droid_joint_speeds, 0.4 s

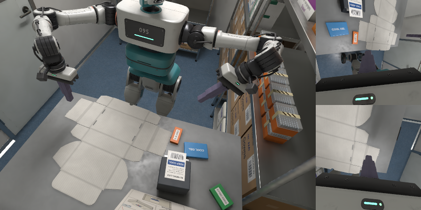R joints 98 35 -86 84 96 -99 44, 520 -189 152, 0 0 -100, 10 -100 0, 0. L joints 4 98 17 102 134 -90 39, 378 350 257, 12 -56 -82, 29 -77 57, 0. Torso joints 337. Base. Camera 906 330 786, -62 -18 -77, -36 93 7

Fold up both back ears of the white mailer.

[0.00, 0.00, 0.01, 0.00, 0.00, -0.01, 0.00, 1.00, 0.74, -0.75, -0.79, 0.06, 0.13, -0.24, 0.32, 1.00, -0.005, 0.000, 0.000, 0.000]
